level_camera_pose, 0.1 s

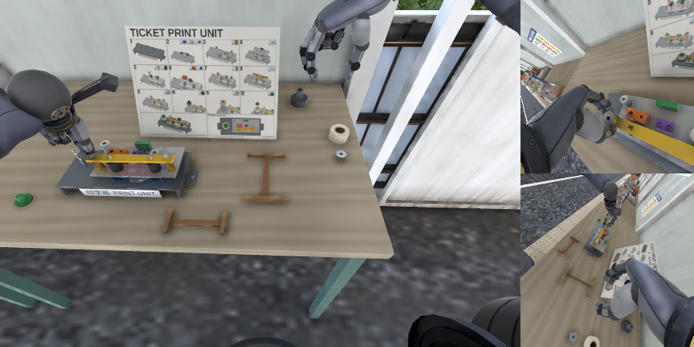R 127 234 441, 0 100 0, -99 0 11, 45, tips 15 17 124, 23 76 125, 7 76 125, -10 41 66, -21 39 60. L -398 402 415, -4 100 1, 71 3 -70, 22, tips 14 -28 124, 24 -64 125, 7 -65 125, -10 -43 56, -22 -42 51. Base. Head -14 50. Camera 1377, -1 77 64, 100 1 0
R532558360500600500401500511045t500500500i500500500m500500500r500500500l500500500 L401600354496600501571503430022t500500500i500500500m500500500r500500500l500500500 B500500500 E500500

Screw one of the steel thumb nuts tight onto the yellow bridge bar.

R532559360500600500401500511045t500501500 L401602354496600501570503429007t503483496i499508498m500510496r500501501 E501500
